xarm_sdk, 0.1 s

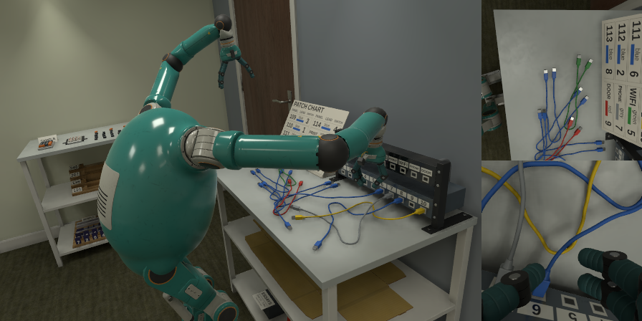R 554 -400 895, 7 12 -99, -25 96 10, 26, tips 0 -22 145, 12 21 147, -12 20 147. L 457 206 1234, 17 5 -98, 95 -27 15, 126, tips 0 75 145, 12 -74 147, -12 -74 147. Base. Camera -347 -1053 1413, 49 80 -35, 82 -56 -11
right.set_servo_cartesian([554.3, -400.4, 894.8, 174.2, 5.4, -166.0])
right.set_gripper_position(175)
right.move_thumb(0.0, -22.1, 145.4)
right.move_index(11.5, 21.3, 147.0)
right.move_middle(-11.5, 20.4, 146.6)
left.set_servo_cartesian([456.7, 206.1, 1234.2, 171.1, -5.6, 74.7])
left.set_gripper_position(850)
left.move_thumb(0.0, 75.1, 145.4)
left.move_index(11.5, -74.0, 146.6)
left.move_middle(-11.5, -74.0, 146.6)
base.move(0.0, 0.0, 0.0)

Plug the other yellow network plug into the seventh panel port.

right.set_servo_cartesian([516.4, -384.7, 899.7, 174.6, 4.5, -146.4])
right.set_gripper_position(176)
right.move_thumb(0.0, -22.3, 145.3)
right.move_index(11.5, 21.5, 147.0)
right.move_middle(-11.5, 20.5, 146.5)
left.set_servo_cartesian([456.8, 206.1, 1234.2, 171.1, -5.6, 74.7])
base.move(0.1, 0.0, 0.0)
